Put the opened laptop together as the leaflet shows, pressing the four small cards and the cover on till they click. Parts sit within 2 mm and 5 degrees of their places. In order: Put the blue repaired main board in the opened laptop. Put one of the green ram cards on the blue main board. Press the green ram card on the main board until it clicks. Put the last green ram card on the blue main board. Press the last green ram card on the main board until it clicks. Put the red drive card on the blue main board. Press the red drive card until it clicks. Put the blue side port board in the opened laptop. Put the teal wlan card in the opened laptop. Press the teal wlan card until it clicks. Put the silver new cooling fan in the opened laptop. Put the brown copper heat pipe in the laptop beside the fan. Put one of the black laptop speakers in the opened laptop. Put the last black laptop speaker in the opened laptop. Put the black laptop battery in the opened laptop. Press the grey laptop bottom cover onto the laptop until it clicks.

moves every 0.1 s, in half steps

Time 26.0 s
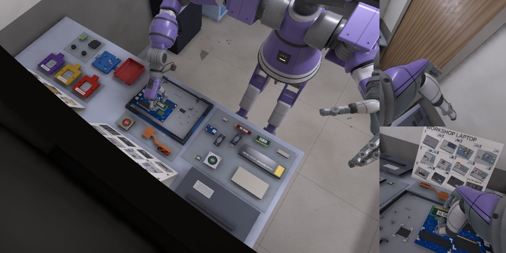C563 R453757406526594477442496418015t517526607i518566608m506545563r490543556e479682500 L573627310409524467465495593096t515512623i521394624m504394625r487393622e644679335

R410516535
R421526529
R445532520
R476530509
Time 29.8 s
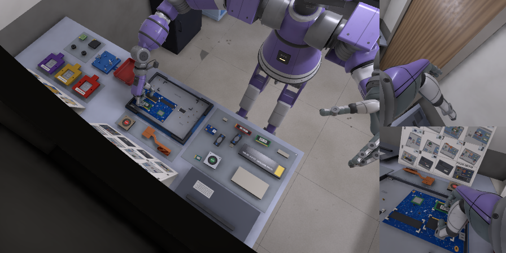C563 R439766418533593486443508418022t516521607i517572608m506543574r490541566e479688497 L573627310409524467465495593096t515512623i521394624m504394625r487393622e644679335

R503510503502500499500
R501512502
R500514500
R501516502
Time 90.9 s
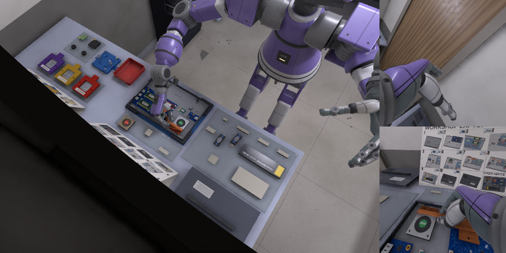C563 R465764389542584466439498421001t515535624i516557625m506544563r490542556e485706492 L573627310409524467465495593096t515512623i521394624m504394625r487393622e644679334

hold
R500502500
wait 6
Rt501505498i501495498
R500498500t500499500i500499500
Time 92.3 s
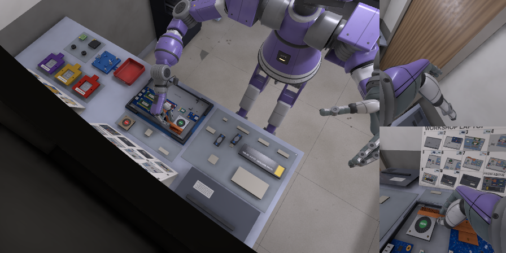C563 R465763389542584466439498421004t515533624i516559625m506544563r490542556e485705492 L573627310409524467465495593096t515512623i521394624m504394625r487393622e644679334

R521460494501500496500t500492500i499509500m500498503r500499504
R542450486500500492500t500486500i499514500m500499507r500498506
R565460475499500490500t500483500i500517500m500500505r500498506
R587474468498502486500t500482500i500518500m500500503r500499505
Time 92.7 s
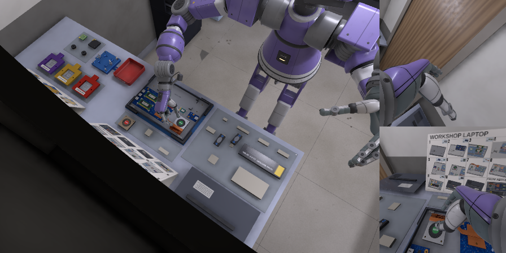C563 R474753385546582465439501421024t515519624i515574626m506543568r490540562e484702493 L573627310409524467465495593096t515512623i521394624m504394625r487393622e644679334

R596488464500502485500t500488500m500500505
R599494462502500487500i500507500r500500502
R598498463504500491500m500501504
R599502462504500493500r500500501
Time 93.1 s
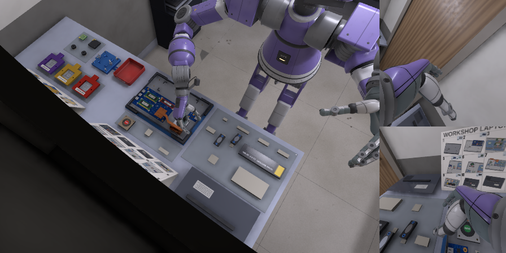C563 R495752377553578466438508422042t515507624i515586626m506543573r490540565e487711488 L573627310409524467465495593096t515512623i521394624m504394625r487393622e644679334

R601510462507500496500
R594516464510500499500
R582526468508498500500
R565536475506498500500
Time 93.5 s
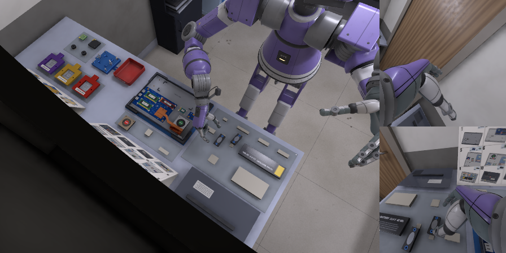C563 R516755369555578471439513422043t515507624i515586626m506544574r490540566e495724477 L573627310409524467465495593096t515512623i521394624m504394625r487393622e644679334

R538538487504500501500
R513530496
R500516500
R498506501
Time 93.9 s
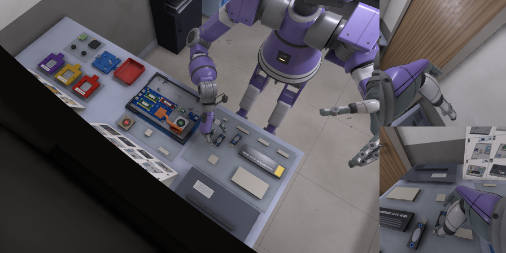C563 R520761367554579472439515422043t515507624i515586626m506544574r490540566e499727475 L573627310409524467465495593096t515512623i521394624m504394625r487393622e644679334

hold
hold
hold
hold
Re521514500
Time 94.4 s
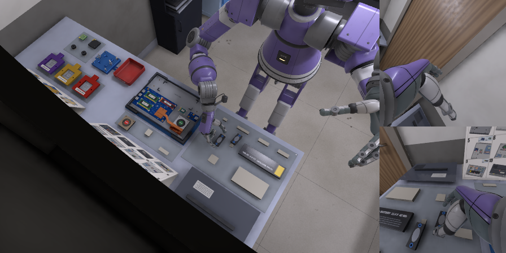C563 R520762367554579472439515422043t515507624i515586626m506544574r490540566e499727475 L573627310409524467465495593096t515512623i521394624m504394625r487393622e644679334

Re539528499
Re541528498
hold
hold
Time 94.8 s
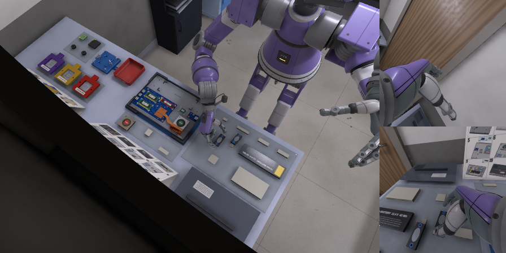C563 R520762367555579472439515422043t515507624i515586626m506544574r490540566e506732475 L573627310409524467465495593096t515512623i521394624m504394625r487393622e644679335

hold
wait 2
R501504502
R501510502
R501518504
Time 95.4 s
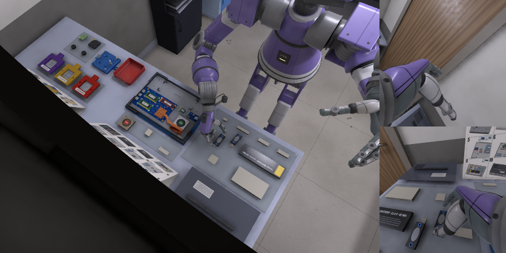C563 R520763368554579472439515422043t515507624i515586626m506544574r490540566e506732475 L573627310409524467465495593096t515512623i521394624m504394625r487393622e644679335

R503520503
R502518501
R501512502
hold
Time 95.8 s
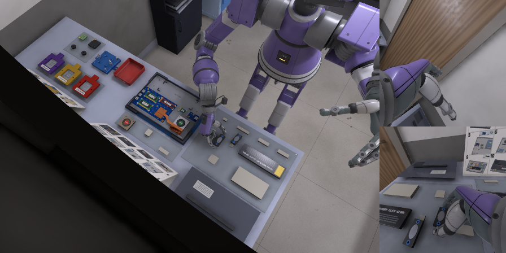C563 R521766368554579472439515422043t515507624i515586626m506544574r490540566e508733476 L573627310409524467465495593096t515512623i521394624m504394625r487393622e644679335

R500502500
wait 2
Rt500503500i499498499
Rt500505500i499496500
Rt500505500i500495500
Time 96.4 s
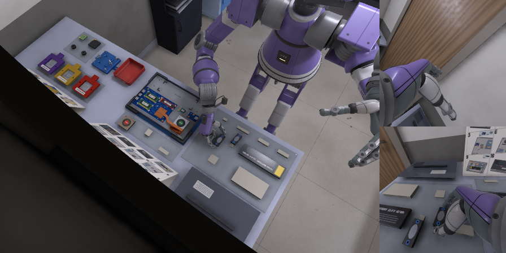C563 R521766368554579472439514422038t515510624i515584625m506544574r490540566e508733476 L573627310409524467465495593096t515512623i521394624m504394625r487393622e644679335

Rt500505500i500495500
Ri500495500
Rt500499500i499500500
Rt500503500i500496500
Rt501508500i501492500m500500497r500500498
Rt501510499i501490499r500500497
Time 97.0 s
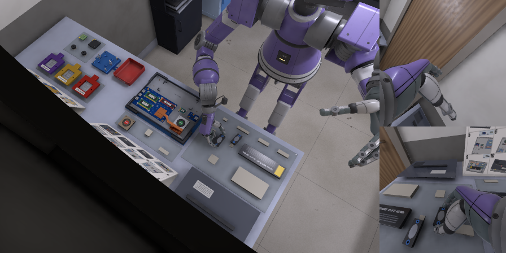C563 R521767368554579472439515422035t515512624i515581625m506544574r490540566e508733476 L573627310409524467465495593096t515512623i521394624m504394625r487393622e644679335

Rt501511499i501489499m500500497r500500497
Rt500511499m500500497r500500497
Rm500500497r500500497
Rm500500497r500500497
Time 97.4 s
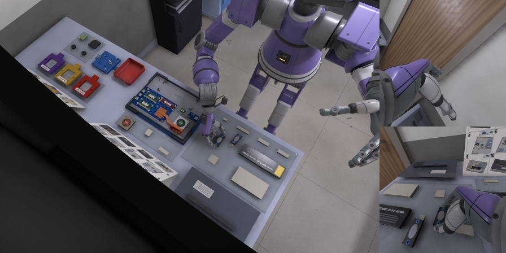C563 R521767368554579472439515422033t515513624i516580625m506544569r490540561e508733476 L573627310409524467465495593096t515512623i521394624m504394625r487393622e644679335

R500498500
R500486500m500500497r500501497
R498472501
R487452512t501511499m500500497r500501498
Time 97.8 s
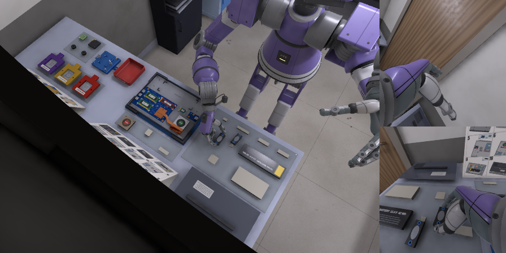C563 R520762369554579472439515422033t515513624i516580625m506544565r490541557e507733476 L573627310409524467465495593096t515512623i521394624m504394625r487393622e644679335

R472438527498498499500
R452448550495498497500m500501498r500501499
R434468567495500497500
R424480576493498496500
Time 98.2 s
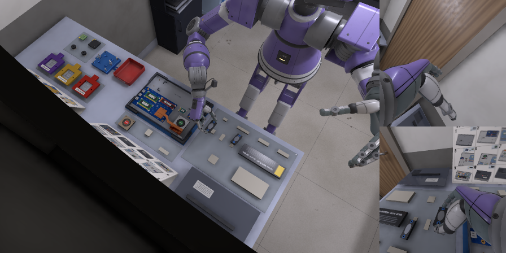C563 R509752381556577469439513422034t515514624i516580625m506545563r490542556e499724487 L573627310409524467465495593096t515512623i521394624m504394625r487393622e644679335

R423486577493498496500r500501499
R423488577493500498500
R424488576493498498500e480412573
R423490579493498498500e487414562
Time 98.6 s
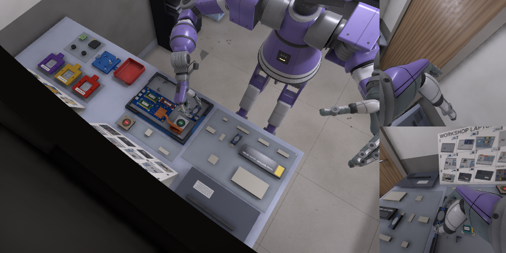C563 R494750396557575466440510420034t515514624i516580625m506545563r490543555e493705506 L573627310409524467465495593096t515512623i521394624m504394625r487393622e644679335

R423492577494500500500e501436554
R424498576496500501500e519474542
R424502576497498503500e533504534
R425508578497496505500e534518523
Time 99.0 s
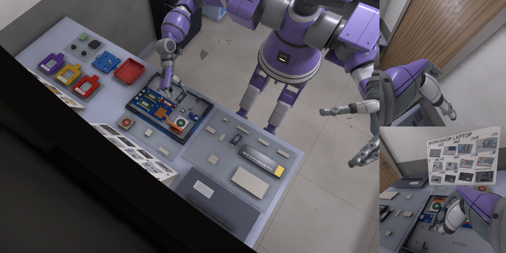C563 R475749415556575463441505420034t515514624i516580625m506545563r490543555e496697516 L573627310409524467465495593096t515512623i521394624m504394625r487393622e644679334

R425512578500498506500
R425518578502498506500
R425516578500498506500
R426516576500498506500
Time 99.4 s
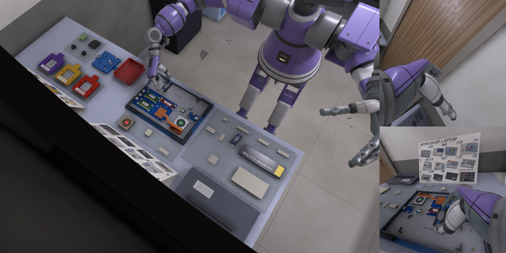C563 R458752433552577463441501419034t515514624i516580625m506545563r490543555e501701518 L573627310409524467465495593096t515512623i521394624m504394625r487393622e644679335

R428520575502496506500
R436530567502496506500
R449540553502498506500e486510479
R471540529e491510482
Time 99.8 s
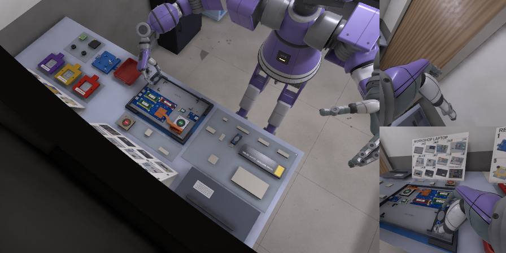C563 R446758445549579465443499418034t515514624i516580625m506545563r490543555e499704514 L573627310409524467465495593096t515512623i521394624m504394625r487393622e644679334

R492532509e496510487
R500518500500500500500
hold
hold
Rt502511499
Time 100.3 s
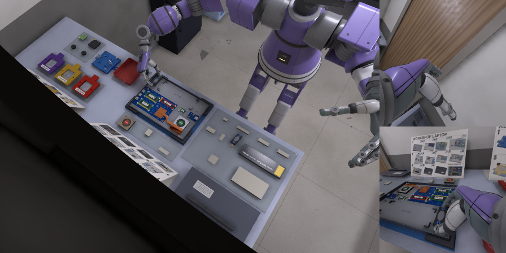C563 R445762446549579464443499418034t515514624i516580625m506545563r490543555e499705512 L573627310409524467465495593096t515512623i521394624m504394625r487393622e644679335

hold
hold
R500502500
R500504500500502500500
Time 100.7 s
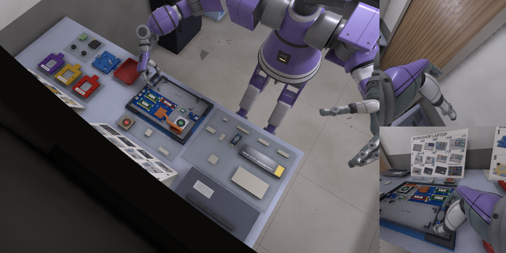C563 R445762446549579465443499418034t516513624i516580625m506545563r490543555e498705512 L573627310409524467465495593096t515512623i521394624m504394625r487393622e644679335

R500508500
R500512500499502498500
R500510500
R500506500
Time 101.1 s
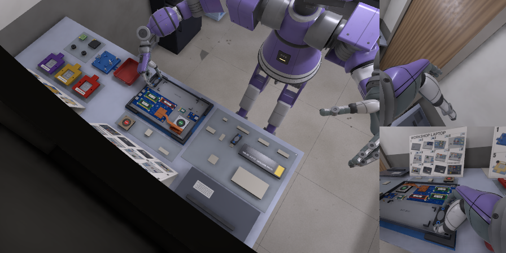C563 R445764446550579464442499419034t516514624i516580625m506545563r490543555e499707511 L573627310409524467465495593096t515512623i521394624m504394625r487393622e644679335

R500504500
hold
hold
Rt500508499i500492499
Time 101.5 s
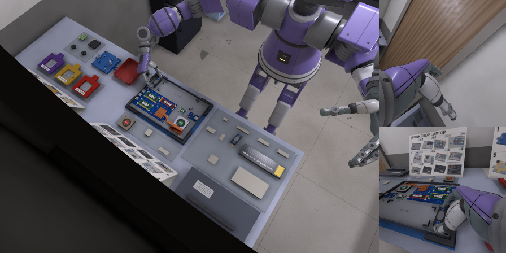C563 R445764446550579464442499419033t516514624i516580625m506545563r490543555e499707511 L573627310409524467465495593096t515512623i521394624m504394625r487393622e644679335

R500500500t500503500i500497500
R499500498t500499500i500501500
R499496498t500498500i500501500
R500486500t500498500i500502500
